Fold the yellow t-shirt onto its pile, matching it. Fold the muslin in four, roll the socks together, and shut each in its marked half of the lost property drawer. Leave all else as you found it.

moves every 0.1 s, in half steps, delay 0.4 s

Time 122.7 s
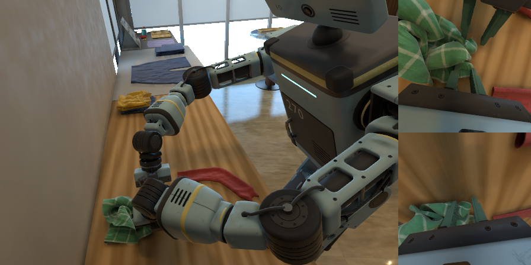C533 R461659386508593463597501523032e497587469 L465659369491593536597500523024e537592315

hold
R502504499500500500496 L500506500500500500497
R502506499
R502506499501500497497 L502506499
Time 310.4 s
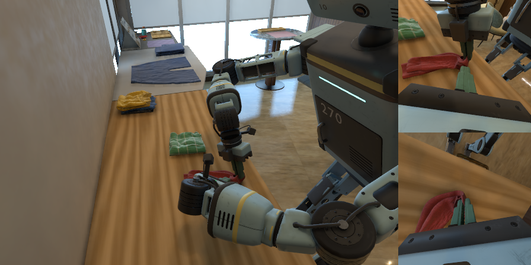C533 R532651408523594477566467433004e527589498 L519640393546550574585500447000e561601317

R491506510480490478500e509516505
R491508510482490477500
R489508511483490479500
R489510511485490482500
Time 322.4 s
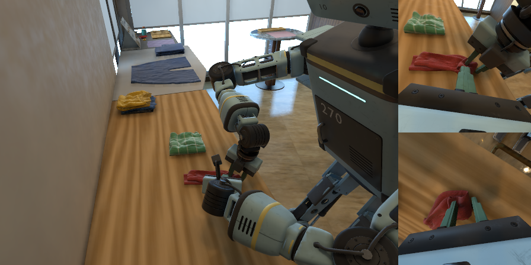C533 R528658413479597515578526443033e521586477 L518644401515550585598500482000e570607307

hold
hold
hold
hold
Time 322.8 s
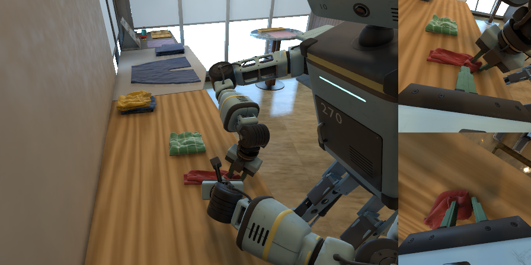C533 R528658413479597515578526443033e521586477 L514639394503550587600500497000e573603299

hold
R498504501
hold
hold
R500502500
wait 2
R500502500500500500492
hold
R500502500500500500492
R500504500499500498492 L499500498
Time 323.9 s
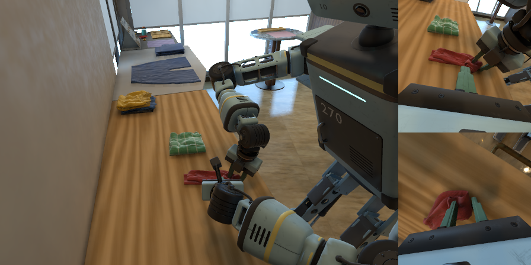C533 R528658413479597515578526443033e521586477 L514639393502550587600500497000e573603299

R500504500499500498492
R500504500500500500492
R502502499500500500494
R500504500499500498496
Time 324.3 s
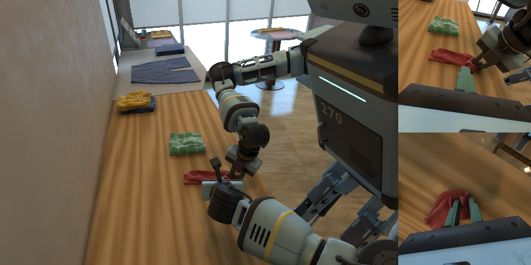C533 R528658413479596515578526443022e521586477 L514639393502550587600500497000e573603299

R500504500499500498497
hold
hold
R498504501500500500497
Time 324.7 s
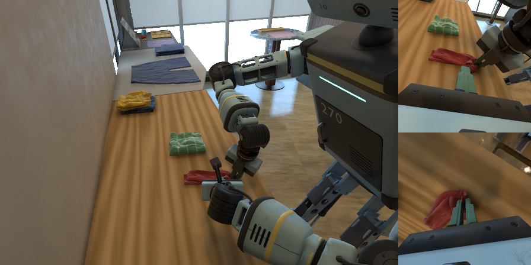C533 R528658413479596515578526443007e521586477 L514639393502550587600500497000e573603299

hold
hold
hold
hold
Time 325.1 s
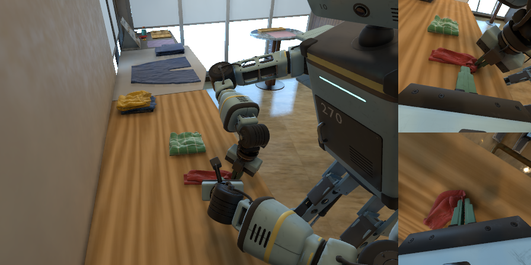C533 R528658413479597515578526443004e521586477 L514639393502550587600500497000e573603299

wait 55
R500498500496500495500
R498492501491500488500
R497488503488498481500
R495484504485498478500
R495482504482498477500
R495480504482496477500
R495484504484492476500
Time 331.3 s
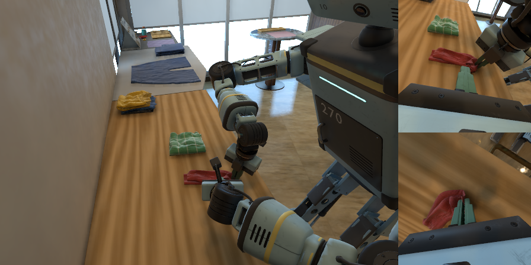C533 R528657413483598513579521442004e522586480 L514639393502550587600500497000e573603299

R493486505486488475500
R491486506486488475500
R491486506486488475500
R491488506489486477500
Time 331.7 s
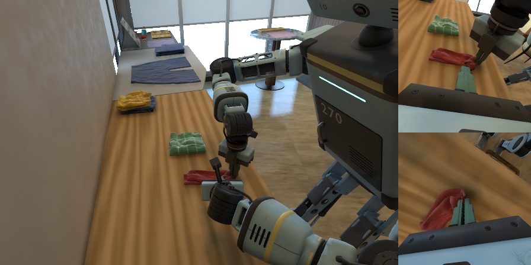C533 R527653414502600499583498444004e524585491 L514639393502550587600500497000e573603299

R491490506489486477500
R490492506487486477500
R490494506487486477500
R490498506489484477500
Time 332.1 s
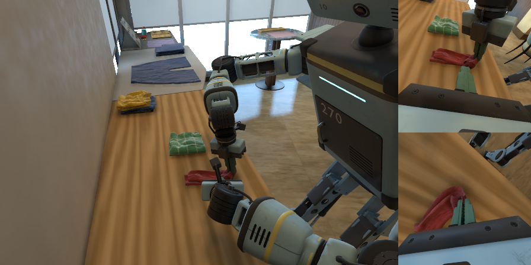C533 R525650415520597490585477453004e525585496 L514639393502550587600500497000e573603299

R489502504493484477500
R489502504493482477500
R487502505494482479500
R488504507496482478500
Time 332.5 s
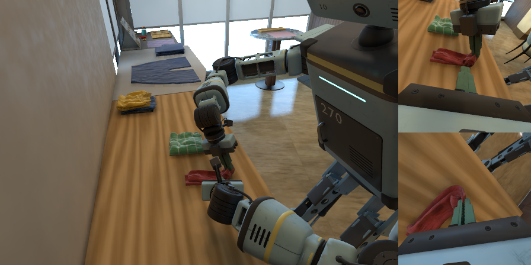C533 R523648416538591484584459465004e526587497 L514639393502550587600500497000e573603299

R488504507496480478500
R487504505493480477500
R484504504496482478500
R483508505497482482500
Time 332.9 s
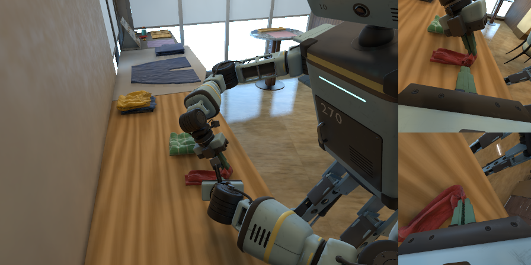C533 R520648417555582486579443478003e525591491 L514639393502550587600500497000e573603299

R481510507499480487500
R481512505500480489500
R480514504501480491500
R484514504500484494500
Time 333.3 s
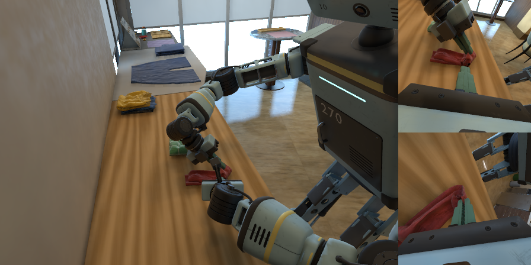C533 R517649418568572491572431490003e524593484 L514639393502550587600500497000e573603299

R491510504500490496500
R494504502499494498500
hold
R500500500500500500500
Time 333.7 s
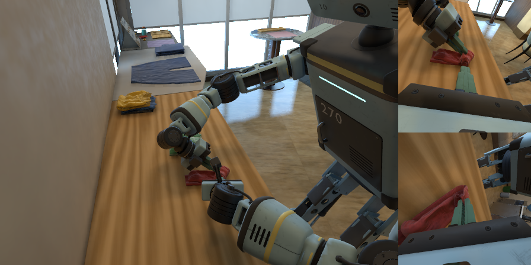C533 R513652420576565503565424502003e524595470 L514639393502550587600500497000e573603299

hold
hold
hold
hold
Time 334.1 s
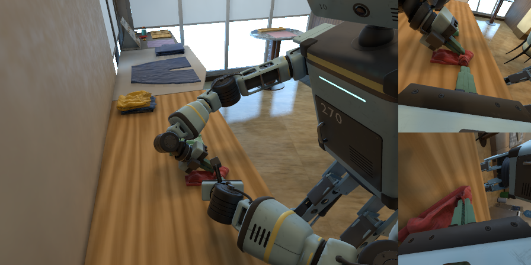C533 R512653420577564505564423504003e524595468 L514639393502550587600500497000e573603299

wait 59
L501502508500498500500
L503502518500496500500
L505504528500492500500
L506506536500490500500
L505508539500488500500
L505508539500488500500
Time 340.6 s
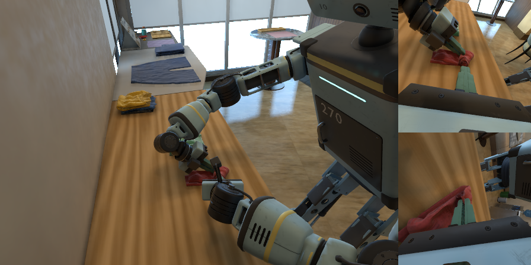C533 R512653420577564505564423504003e524596468 L514639394501550587600500498000e573603299

L505508539500488500500
L504510537500486500500
L503514535500484500500
L502518533500484500500
